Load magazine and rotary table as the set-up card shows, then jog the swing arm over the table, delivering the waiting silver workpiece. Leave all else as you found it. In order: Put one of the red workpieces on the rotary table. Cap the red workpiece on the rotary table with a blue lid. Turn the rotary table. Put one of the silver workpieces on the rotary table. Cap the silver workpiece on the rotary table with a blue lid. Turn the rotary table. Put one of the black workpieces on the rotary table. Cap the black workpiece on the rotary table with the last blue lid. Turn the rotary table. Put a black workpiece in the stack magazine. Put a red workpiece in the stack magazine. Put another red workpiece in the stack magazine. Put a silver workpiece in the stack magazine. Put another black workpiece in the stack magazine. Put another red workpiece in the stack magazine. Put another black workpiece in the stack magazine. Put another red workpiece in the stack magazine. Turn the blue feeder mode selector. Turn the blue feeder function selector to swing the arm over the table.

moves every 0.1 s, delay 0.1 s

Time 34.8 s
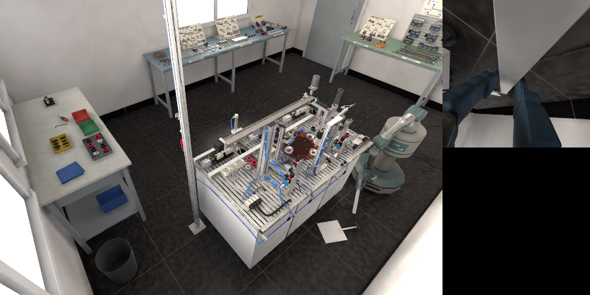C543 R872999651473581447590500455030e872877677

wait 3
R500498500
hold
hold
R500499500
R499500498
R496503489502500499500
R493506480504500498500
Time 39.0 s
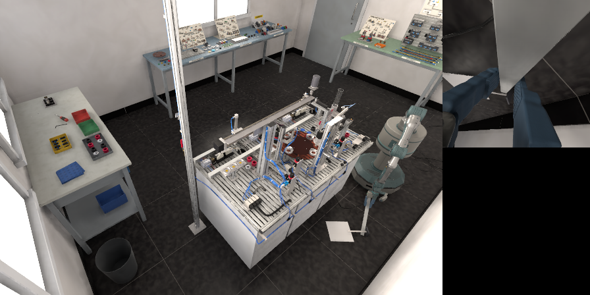C543 R878999599482590459592500460030e902877643

R528499489500497499500
R528499488500497500500
R528499488
R528499488499497499500
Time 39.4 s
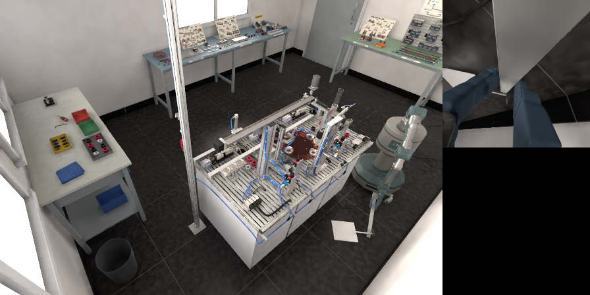C543 R889999594483590459593500463030e910877638

R528498488500497499500
R527498488500497499500
R526498488500497499500
R524498488499497499500
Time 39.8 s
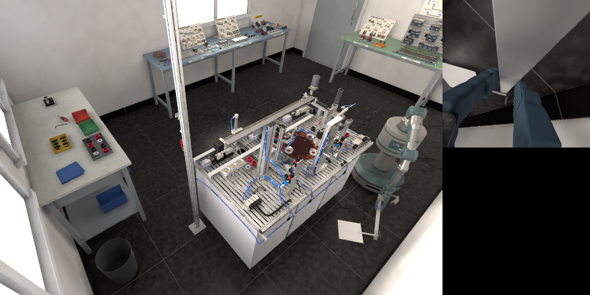C543 R901999589485590459594500465030e919877634

R522497489
R521497489500498500500
R519497490500497500500
R518497491
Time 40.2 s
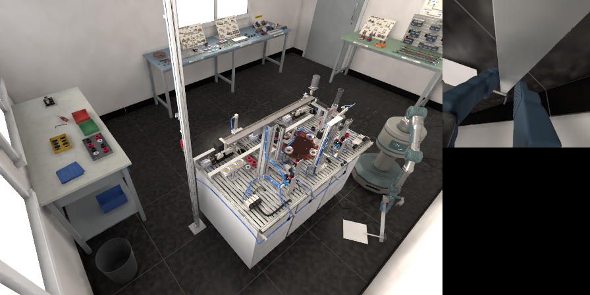C543 R911999584486590459595500468030e926876632

R516497491499498499500
R515497491
R514498492500498499500
R515497492500498500500
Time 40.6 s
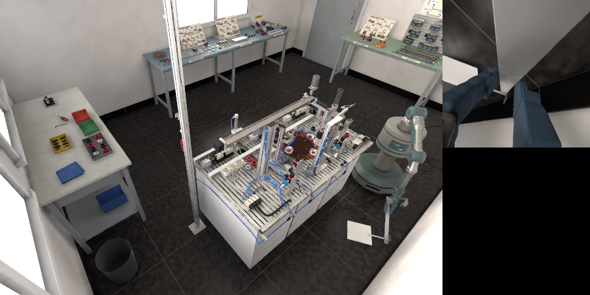C543 R917999581487590459595500469030e931876630

R515497492
R514497492499498499500
R513498493499497499500
R512498494
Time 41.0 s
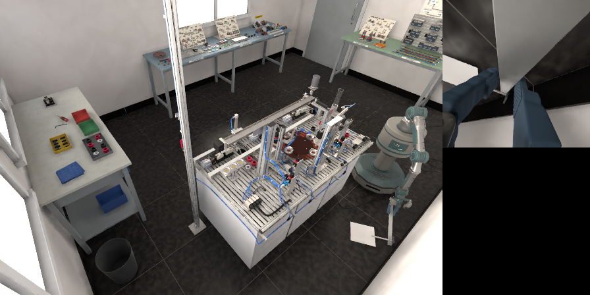C543 R923999578488590459596499471030e935876630

R508498497
hold
R501498499
hold
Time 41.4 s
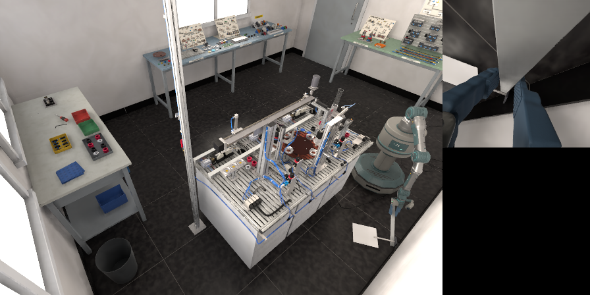C543 R926999576488590459596500471030e937876629

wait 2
R504499503498499500500
R507499507496499501500
R507498510493498502500
R504495510490498502500
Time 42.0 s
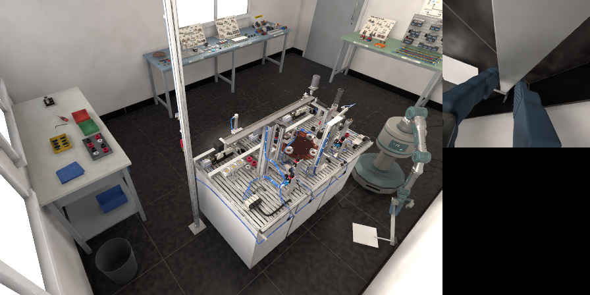C543 R928999579486588455596500471030e939876629

R502491510488499502500
R502488511487499503500
R501486510487499504500
R499483509487499504500
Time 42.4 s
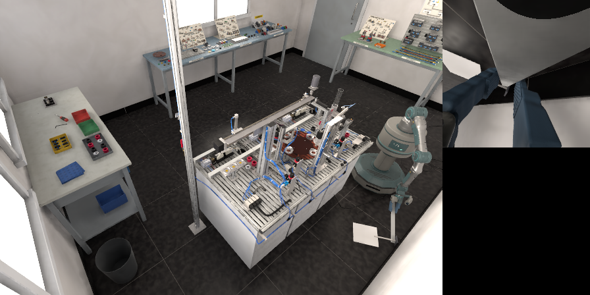C543 R928999584483579441596500472030e940876629

R497482509487500503500
R496481510488500503500
R493480510490500503500
R490479508492500502500
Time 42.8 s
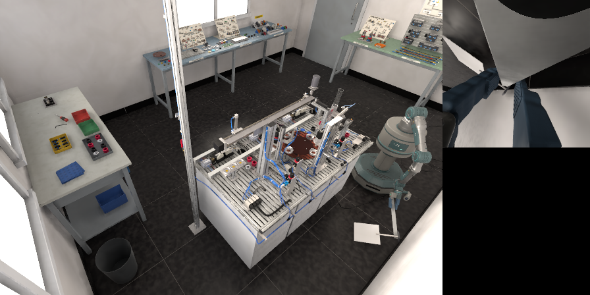C543 R926999589481568429596499473030e938876629

R487478506494501501500
R485478506496501500500
R484477505496501499500
R485478505496501499500
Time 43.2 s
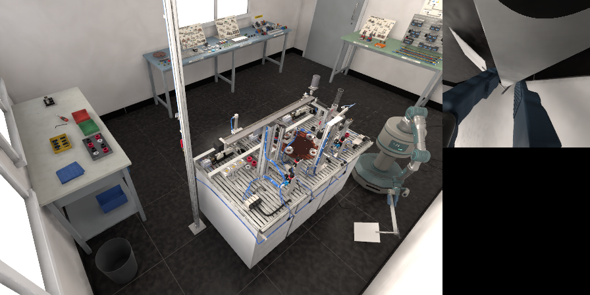C543 R921999591482566427596496473030e929869626

R486480504
R488484504497501500500
R493490502
R498495501
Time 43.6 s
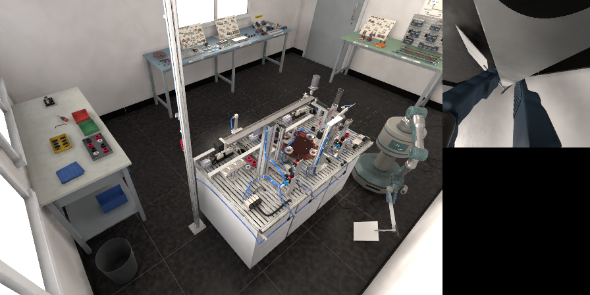C543 R916999593483566427596494472030e922864626

hold
R500498500496500502500
hold
hold
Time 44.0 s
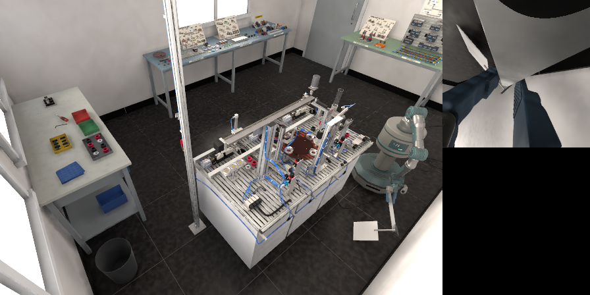C543 R916999593482565426596494472030e923864626

hold
R492493506493501501500
R485489512489501500500
R482488514488502498500
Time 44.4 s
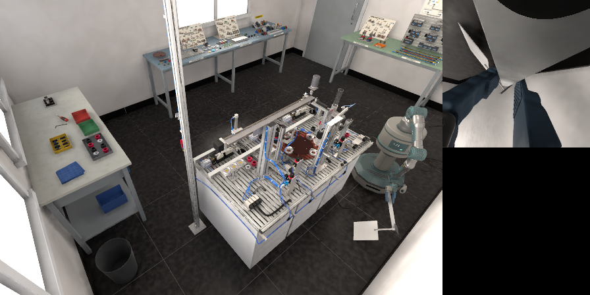C543 R913998595483560422596492472030e918866628

R482489513489503497500
R484489511489504495500
R487490508489505494500
R491491504491506493500
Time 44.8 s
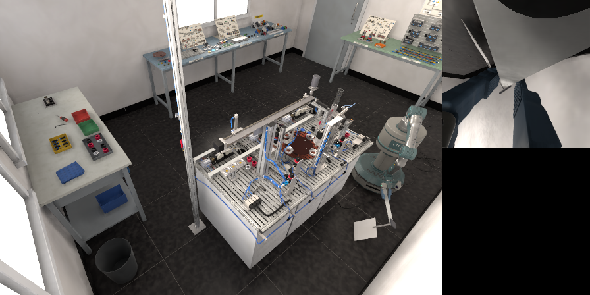C543 R906994600483550415593480470030e907870635

R494492501492506493500
R497492499491505493500
R499493498490505493500
R500494496490506494500
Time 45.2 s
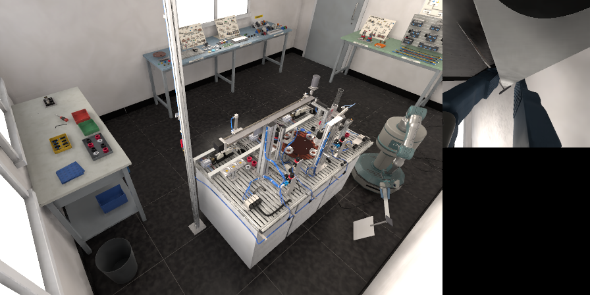C543 R905992600481544412587465464030e906871637

R502496495490506495500
R503496495491505495500
R502496496492504497500
R501497498494501499500
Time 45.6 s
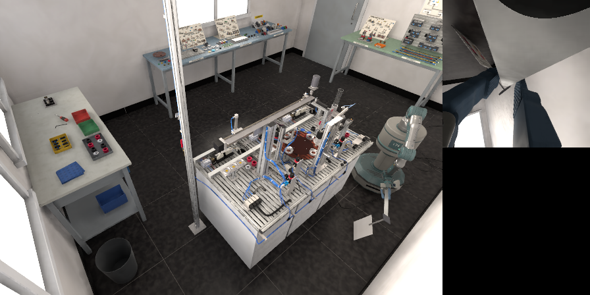C543 R905991598476537410579454460030e911875636

hold
hold
hold
R501497500498500502500
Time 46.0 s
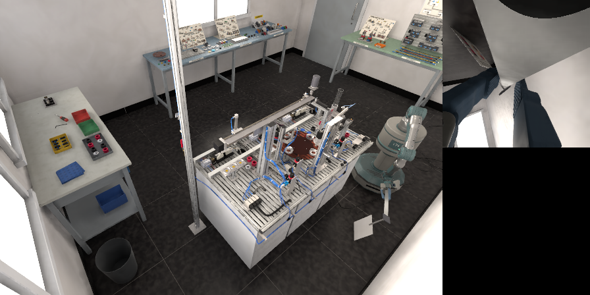C543 R906991598477536410579453461030e911875637

R504498501501498505500
R508500502503496508500
R511501503504495510500
R512501503504494511500
